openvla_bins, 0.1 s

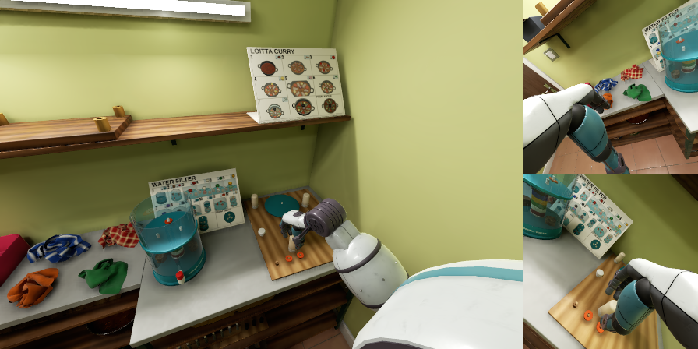R 121 249 740, 6 81 58, -47 -49 73, 43, tips 22 26 154, 34 89 155, 9 89 155. L -589 339 358, 0 86 52, 55 43 -72, 119, tips 21 13 152, 30 -130 154, 6 -130 154. Base. Head -33 31. Camera 762, 0 -86 -52

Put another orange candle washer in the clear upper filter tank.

129 139 134 128 129 128 92 128 128 128 128 128 128 128 128 128 128 128 128 128 128 128 255 128 128 128 128 128 128 128 128 128 128 128 128 128 128
